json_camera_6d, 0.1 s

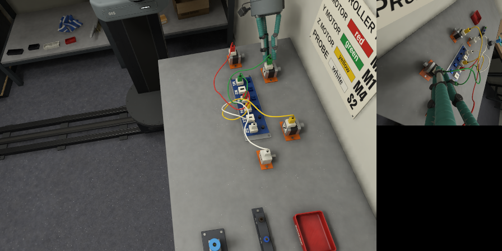R 281 -241 905, 16 92 36, 3 36 -93, 19. Camera 774, -11 -49 -86
{"arm": {"position": [0.281, -0.241, 0.905], "rotation": [0.986, -0.165, -0.029, 0.033, 0.360, -0.932], "gripper": 0.019}}

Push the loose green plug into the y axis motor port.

{"arm": {"position": [0.282, -0.236, 0.913], "rotation": [0.986, -0.162, -0.024, 0.038, 0.368, -0.929], "gripper": 0.007}}
